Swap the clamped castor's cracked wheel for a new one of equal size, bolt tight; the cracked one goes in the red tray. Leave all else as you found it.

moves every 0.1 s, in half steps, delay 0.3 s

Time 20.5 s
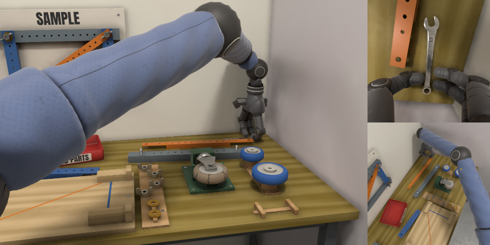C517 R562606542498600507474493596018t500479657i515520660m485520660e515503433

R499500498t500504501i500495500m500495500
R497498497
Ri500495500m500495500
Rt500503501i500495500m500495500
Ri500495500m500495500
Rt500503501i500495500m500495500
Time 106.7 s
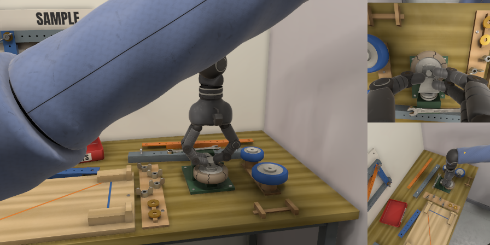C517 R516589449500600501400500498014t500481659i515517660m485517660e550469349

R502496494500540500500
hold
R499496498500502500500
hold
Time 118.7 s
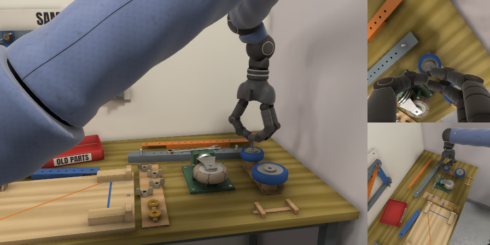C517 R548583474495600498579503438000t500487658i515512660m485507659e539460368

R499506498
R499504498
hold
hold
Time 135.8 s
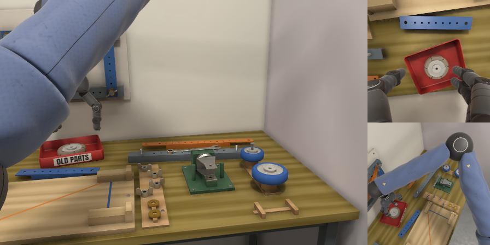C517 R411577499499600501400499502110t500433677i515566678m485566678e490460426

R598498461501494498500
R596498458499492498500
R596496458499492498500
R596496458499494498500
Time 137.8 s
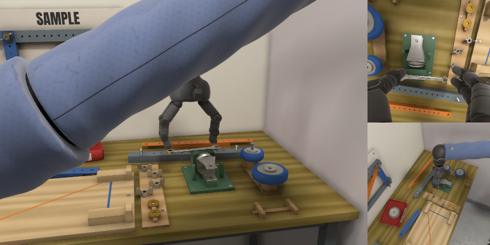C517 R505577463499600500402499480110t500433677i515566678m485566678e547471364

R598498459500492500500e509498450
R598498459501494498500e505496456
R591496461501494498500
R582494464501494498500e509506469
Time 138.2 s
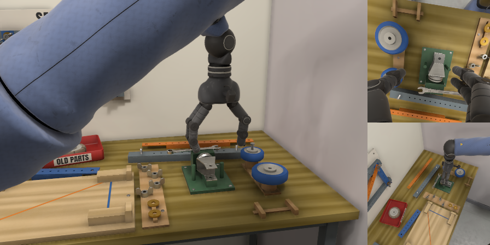C517 R525577455499600500403499476110t500433677i515566678m485566678e542458350

R570500471e515518477
R555506477501498498500e514518488
R536512484499498498500
R522514490499498498500
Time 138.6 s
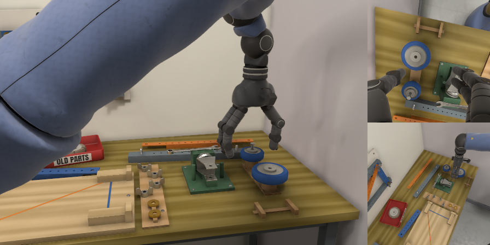C517 R545577447499600500404499471110t500433677i515566678m485566678e543457340

R509518492
R504516495
R501512498
R499506498
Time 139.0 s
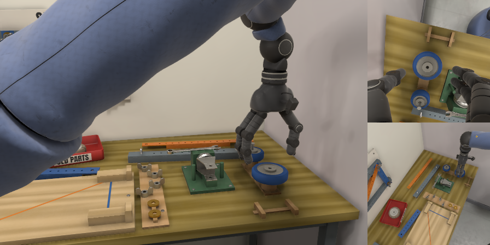C517 R554580444499600500405499469110t500433677i515566678m485566678e545459338

R499502498
hold
hold
hold
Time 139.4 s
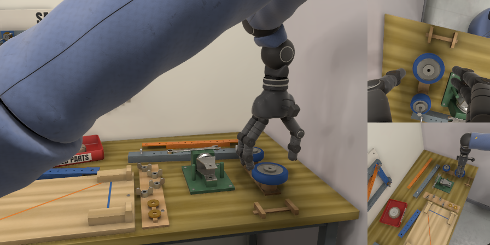C517 R555583444500600500405500469110t500433677i515566678m485566678e546461339

hold
R497510497
R497522497502500501500
R499528498
R499526498
R499522498
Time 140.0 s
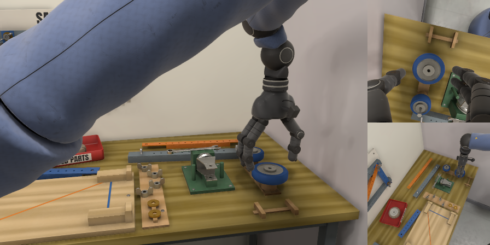C517 R555584444500600500405500469110t500433677i515566678m485566678e546461339

R499516498
R499510498
R499506498
hold
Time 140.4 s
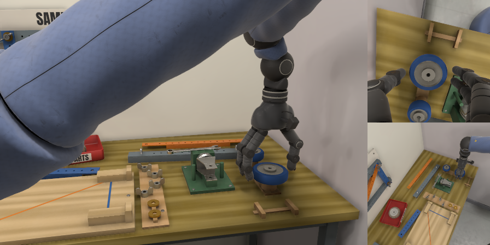C517 R555591444500600500405500469110t500433677i515566678m485566678e548464339

hold
hold
Rt500504500i500496500m500495500
hold
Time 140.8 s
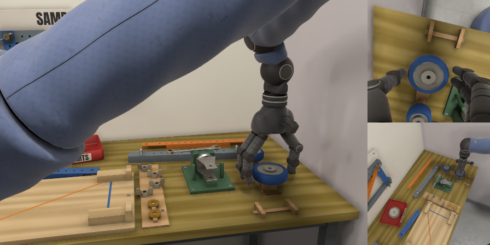C517 R555593444500600500405500469110t500433677i515566678m485566678e549465340

Rt500504500i500496500m500495500
Ri500495500m500495500
Rt500502500m500495500
Rt500502500i500495500m500495500
Rt500503500i500495500m500495500
Rt500504500i500495500m500495500
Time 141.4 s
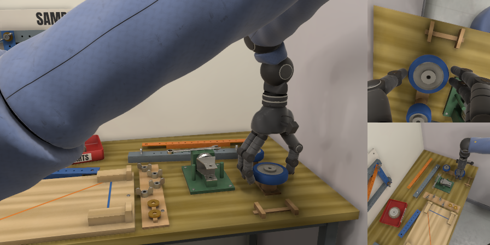C517 R555593444500600500405500469101t500437677i515561678m485560678e549465340

Rt500504500i500495500m500495500
Rt500504500i500495500m500495500
Rt500503500i500495500m500495500
Rt500499500i500500499m500499500
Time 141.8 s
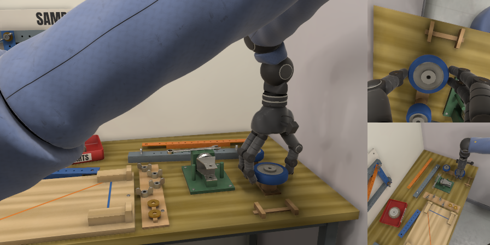C517 R555593444500600500405500469092t500440677i515555678m485554678e549465340

Rt500507500i500495500m500495500
Rt500516499i500489499m500489499
Rt500522498i500484499m500484499
hold
Rt500522498i500482498m500482498
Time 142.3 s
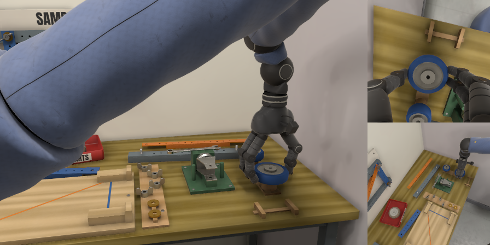C517 R555593444500600500405500469086t500443677i515552678m485551678e549465340

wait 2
R495490496
R491486495
R485488489
R474494484
R461496478
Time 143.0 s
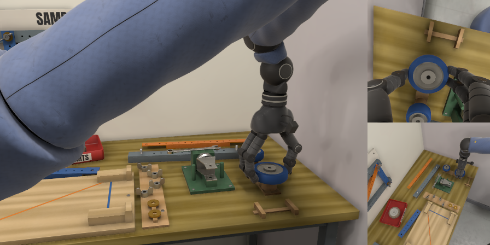C517 R554592443500600500405500469084t500444676i515551678m485550678e549465339

R450496472
R431500464
R417504462
R412504467
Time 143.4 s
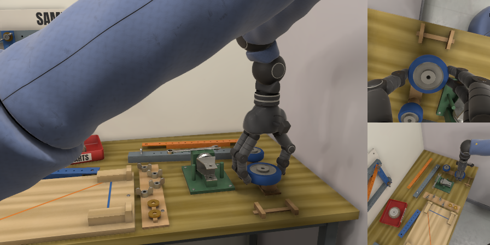C517 R548592440500600501405500469084t500444676i515551678m485550678e548464337

R413504476
R426502488
R442500499
R458498508
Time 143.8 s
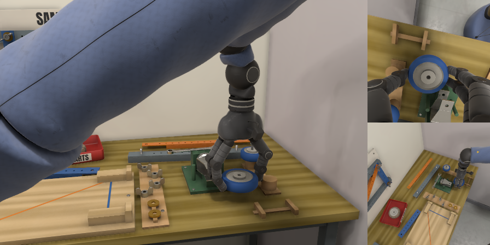C517 R531593433500600501405500469084t500444676i515551678m485550678e548464332

R471496512
R483496516
R490496514
R495496511
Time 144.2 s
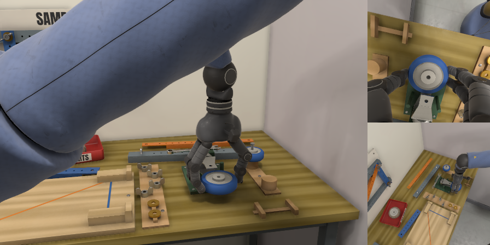C517 R519594434500600501405500469084t500444676i515551678m485550678e549465335

R498496508
hold
hold
hold
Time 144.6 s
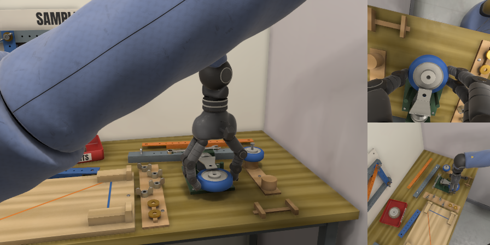C517 R518593437500600500405500469084t500444676i515551678m485550678e550466339

hold
R498496499
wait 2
R499496498501500498500
hold
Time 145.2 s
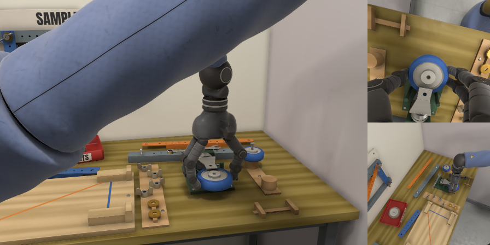C517 R518593437499600500405500469084t500444676i515551678m485550678e550467339

hold
R497496503
R497496510
R496496511
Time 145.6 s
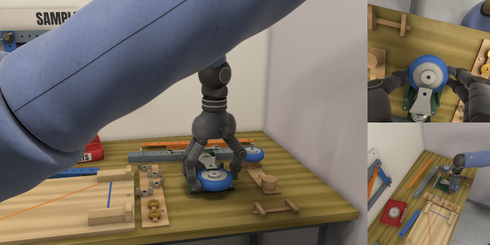C517 R518593437500600501405500469084t500444676i515551678m485550678e550466339

R497496510
R496496511
R495496515
R494496519
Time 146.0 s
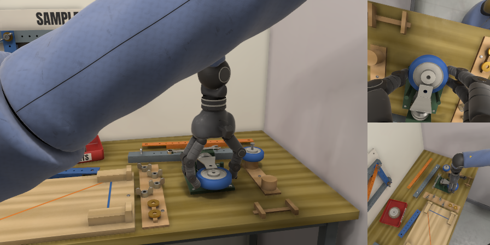C517 R517593439500600501405500469084t500444676i515551678m485550678e550467341

R494496519
R495498517
R496498513
R497496510
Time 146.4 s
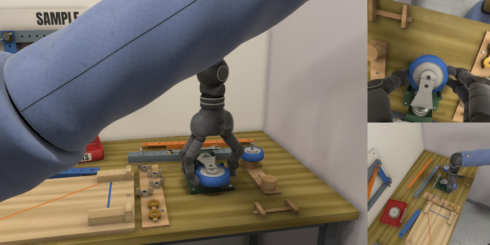C517 R517593443500600500405500469084t500444676i515551678m485550678e550468345

R498496508
hold
hold
hold
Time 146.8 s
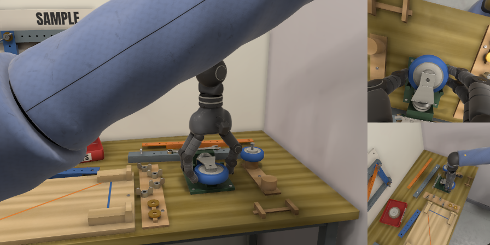C517 R516594446500600500405500469084t500444676i515551678m485550678e550469348

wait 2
Rt500511499i500491499m500491499
Rt500499500i500499500m500499500
Rt500499500i500501500m500501500
Rt500498500i500503500m500503500
Rt500497500i500504500m500504500
Rt500493500i500509500m500510500
Rt500494500
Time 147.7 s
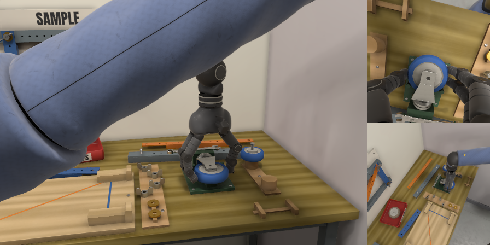C517 R516594447500600501405500469088t500442676i515552678m485551678e550469349

Rt500499500m500506500
Ri500502500
hold
hold
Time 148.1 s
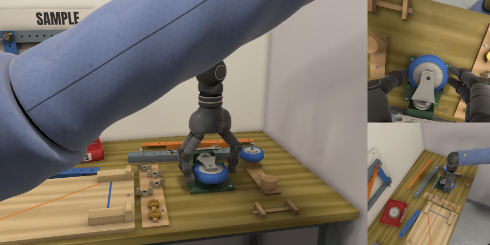C517 R516594447500600501405500469102t500436676i515560678m485560678e550469349

hold
R499494498
R499486498
R499476498
R499470498
R499464498
R499456498
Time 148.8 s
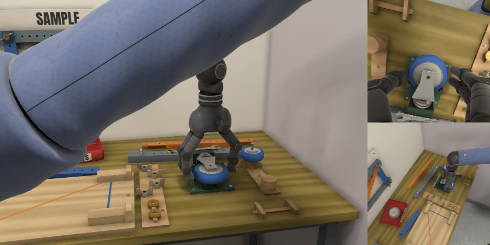C517 R516592447500600501405500469101t500438676i515561678m485561678e550469348

R498460499
R498478499
hold
R501498498
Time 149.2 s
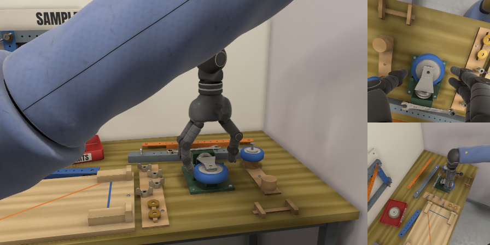C517 R516584447500600501405500469101t500438676i515561678m485561678e548465346

hold
R499490498500498500500t500509500i500492500m500492500
R499480498t500513500i500488500m500488500
R504474501500490500500t500511500i500488500m500488500
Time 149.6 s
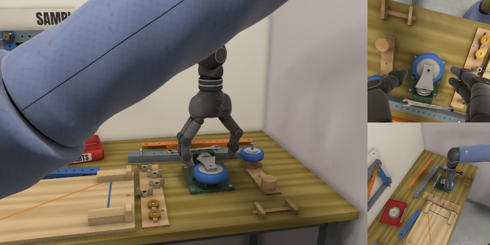C517 R516583447500600501405500469101t500438676i515561678m485561678e548464346

R510476507500478500500t500506500i500488495m500488495
R517482514500464500500t500506496i500488489m500488489
R522490517500450500500t500510489i500487483m500487483e485484514
R527494521500442500500t500512485i500489487m500489487e485482516
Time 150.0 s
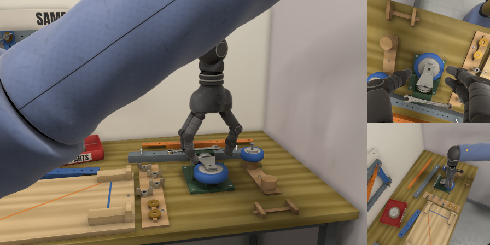C517 R517580447500600500407500464078t500449676i515550678m485550678e547463345

R527496521500442500500t500512486i500489492m500490492
R527496521502442501500t500509492i500490498m500490498
R527498521502440501500i500488499m500488499
R527496521500440500500t500503499i500495500m500495500
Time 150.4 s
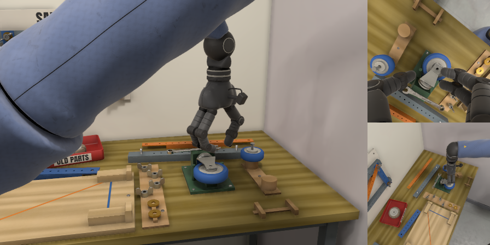C517 R522578452500600500427500432049t500462664i515533661m485533661e543458347

R527496521500442500500t500505500i500495500m500495500
R527496521502442501500t500507500i500497500m500497500
R529496521502440501500
R527496521502440501500t500504500
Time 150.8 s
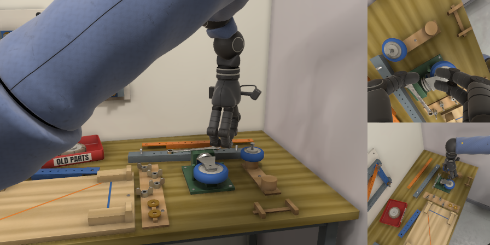C517 R528578457499600499463499407031t500469658i515523660m485523660e540455352

R527496521502440501500t500504500
R527496521501442498500t500499500
R527496521501442498500t500502498i500497499m500497499e475482534
R527496521502440501500t500502500i500499500m500499500e477486533
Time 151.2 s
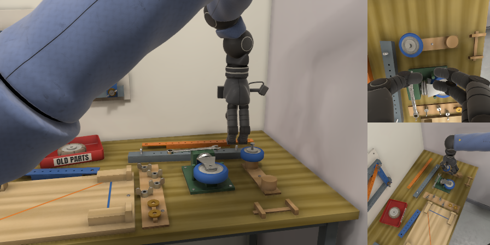C517 R534578462499600500507500400022t500476659i515520660m485520660e536452356

R527496521502440501500t500504499i500498499m500498499
R527496521502442501500t500502501i500501501m500501501
R527496521502442501500
R524498518502448501500
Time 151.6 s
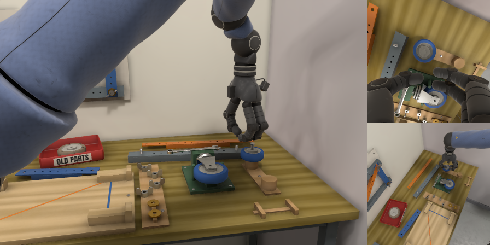C517 R540578467499600500549500413018t500478658i515518659m485518659e531448362

R523500515501454498500
R515506511501464498500
R508510507502476501500
R506512502502488501500
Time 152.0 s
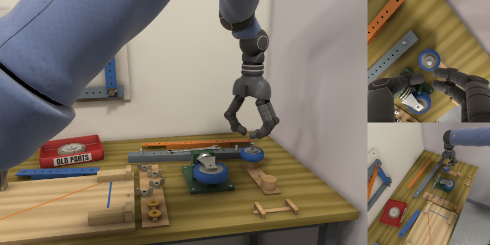C517 R546579472499600500580500440017t500479659i515519660m485519660e526445368

R502514499500494500500
R499512498
R499508498
R499504498
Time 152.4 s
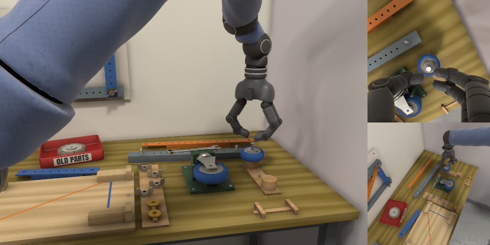C517 R548581474500600500588500453017t500479659i515519660m485519660e524445372

hold
hold
hold
hold
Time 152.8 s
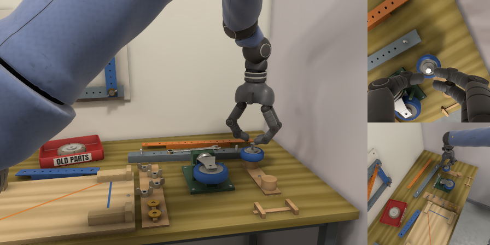C517 R548584474500600499589500454017t500479659i515519660m485519660e524446373

hold
R499498498502508501500
R499500498502516499500
R499502498501522498500
R496502501500524500500
R496502501500522500500
R496502499500516500500
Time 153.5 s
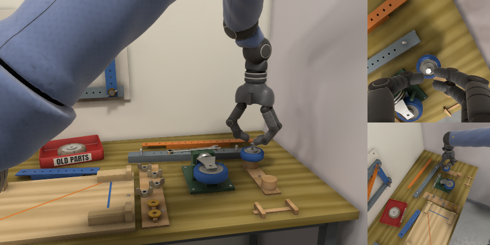C517 R548584474500600500586500448017t500479659i515519660m485519660e526447372

R497504497502510501500
R499506498
R499506498
R498504499
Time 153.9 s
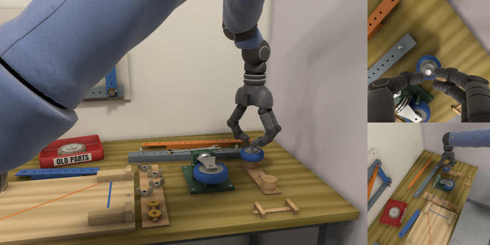C517 R548585474500600500577500436017t500479659i515519660m485519660e528449372

hold
hold
hold
Rt500505500i500495500m500495500
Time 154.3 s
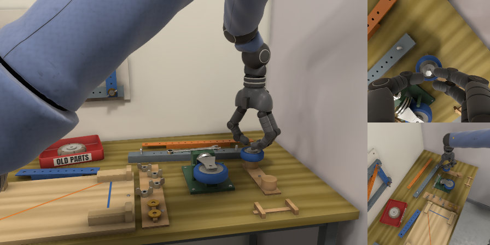C517 R548587474500600501576501434017t500479659i515519660m485519660e529450372

hold
Ri500495500m500495500
Rt500504500i500495500m500495500
Ri500495500m500495500
Rt500503500i500495500m500495500
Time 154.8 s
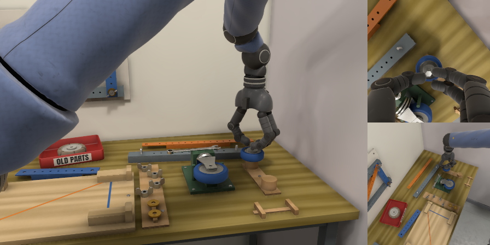C517 R548587474500600501576501434009t500483659i515515660m485515660e529450372

Rt500498500i500500499m500495500
Rt500502498i500498498m500499499
Rt500505497i500496497m500498498
Rt500507496i500494497m500497497
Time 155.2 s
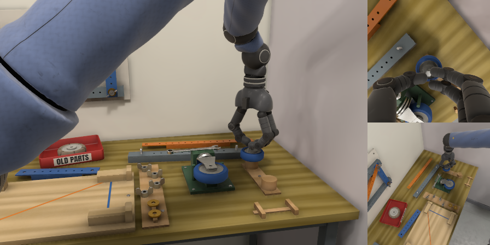C517 R548587474500600501576501434003t500486659i515512661m485510660e529450372

hold
Rt500506497i500492497m500497498
Rt500503499i500494498m500500501
Rt500501500i500496499m500502502
